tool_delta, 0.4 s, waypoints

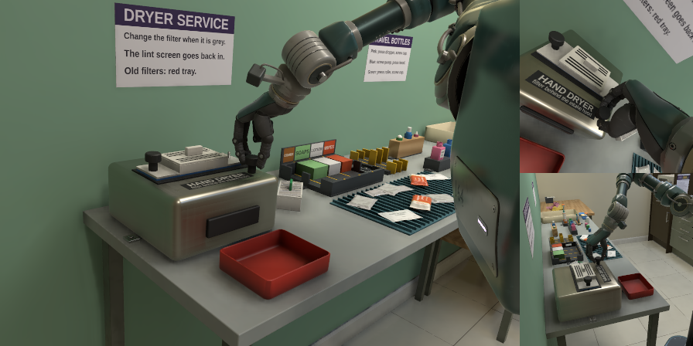R 3 228 811, 1 100 0, -69 1 72, 20, tips 14 25 124, 23 62 125, 6 60 125, -10 43 56, -22 42 50. Base. Camera 372, 2 30 95, 100 -8 0

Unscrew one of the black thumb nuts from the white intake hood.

R500501503499500500485t501513497i498491497m500496499r500500500l500500500 B500500500
